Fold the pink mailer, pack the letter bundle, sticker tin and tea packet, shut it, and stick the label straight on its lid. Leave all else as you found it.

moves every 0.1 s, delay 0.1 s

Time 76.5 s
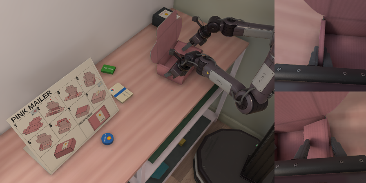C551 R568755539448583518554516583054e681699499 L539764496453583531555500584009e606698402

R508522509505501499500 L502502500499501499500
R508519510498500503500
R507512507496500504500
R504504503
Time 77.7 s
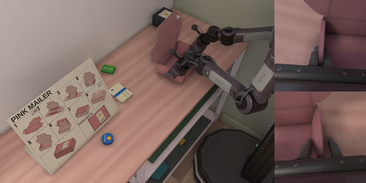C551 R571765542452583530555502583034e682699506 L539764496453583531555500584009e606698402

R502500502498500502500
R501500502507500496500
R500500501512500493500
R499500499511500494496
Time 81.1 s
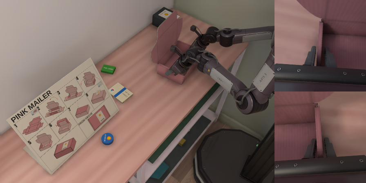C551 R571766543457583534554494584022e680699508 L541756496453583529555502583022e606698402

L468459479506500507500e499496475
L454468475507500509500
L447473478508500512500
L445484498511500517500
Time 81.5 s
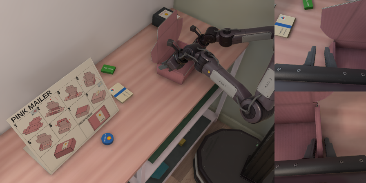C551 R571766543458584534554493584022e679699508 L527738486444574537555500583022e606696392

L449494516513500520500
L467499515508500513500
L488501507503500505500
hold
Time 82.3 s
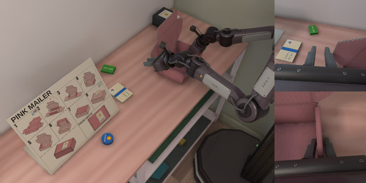C551 R571766543457584534554494584022e679699508 L511734489430554546555500583022e602695392

L495504502
L495504502
hold
hold
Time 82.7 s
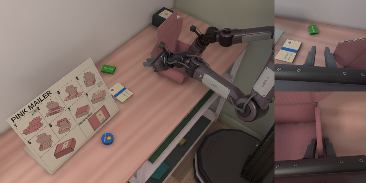C551 R571766543457584534554494584022e679699508 L510735490430554546555500583022e602696393

L502502506
L507502510500499499500
L511501505
L515500497
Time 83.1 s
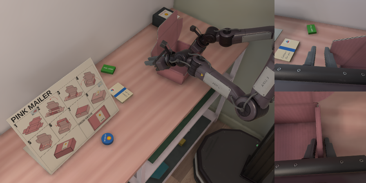C551 R571766543458584534554493584022e679699508 L513735491430554546554500584021e602696394

L526500498
L535500503
L538503514
L535507524
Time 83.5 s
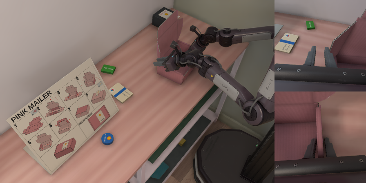C551 R571766543458584534554493584022e679699508 L525734490429554545554500584021e608696389

L526510531
L515509533
L503507533
L492506532
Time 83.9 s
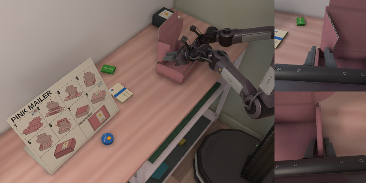C551 R571766543458584534554493584022e679699508 L536736502430554546554500584022e612698397

L483506529
L480507524
L485506515
L495503503
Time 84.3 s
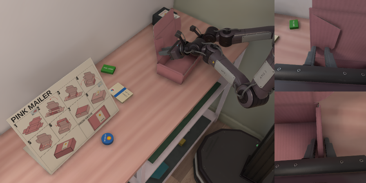C551 R571766543458584534554493584022e679699508 L530738513429554546554500584022e608699410

L510501484e504500479
L520499466499500499500
L524499459498500498500
L524499462497500495500
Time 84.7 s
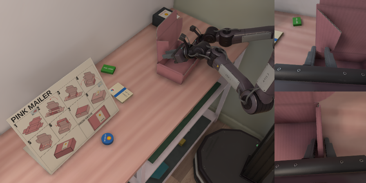C551 R571766543458584534554493584022e679699508 L537737504430555545555500584022e610698402

L519501467495500491500
L515504471492500487500
L513505474490500485500
L513505475490500484500
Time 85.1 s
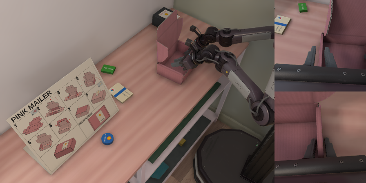C551 R571766543458584534554493584022e679699508 L546737489440569540555500584022e616696389

L513505475490500484500
L513505475489500485500
L513505475489500485500
L511505477491499485500
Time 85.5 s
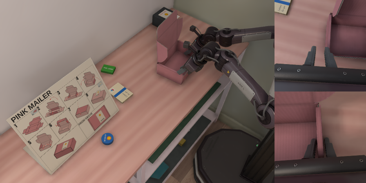C551 R571766543458584534554493584022e679699508 L553739477458586528555500583022e620696386

L506504486494499491500
L500502497498500497500
hold
hold
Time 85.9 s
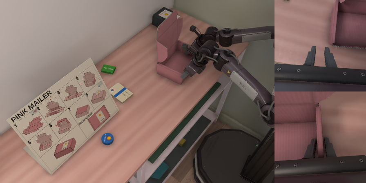C551 R571766543458584534554493584022e679699508 L556739472467592522555500584022e624696387

L497502501
hold
L494504510501500502500
L489508526504500506500
L485511536506501509500
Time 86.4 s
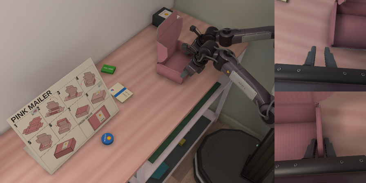C551 R571766543458584534554493584022e679699508 L555740475465591523555500584022e623696387

L485512539506501510500
L484517533505500508500
L481526522
L480532515
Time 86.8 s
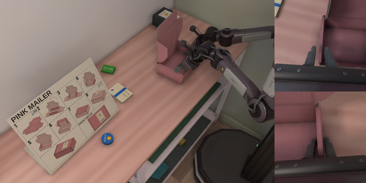C551 R571766543458584534554493584022e679699508 L549747490454583530555501583022e615698393

L480534513500500500500
L480534512
L480534512499501500500
L485529510
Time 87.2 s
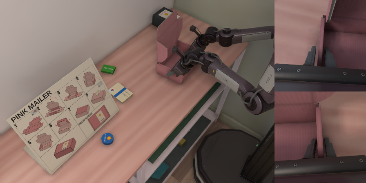C551 R571766543458584534554493584022e679699508 L541761495453583530555501583022e613699403

L492520505498500501500
R496514501 L497517500497500502500
R496508501501502503500 L497519501497500502500
R496503501500502503500 L497521501497500502500
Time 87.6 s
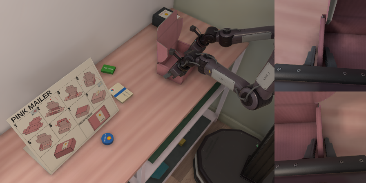C551 R571766543458584534554493584022e678699508 L539766497452583528556504583022e610699408

R496498501500501503500 L497522501
R496496501501501503500 L497522501499499503500
L497522501499499503500
hold
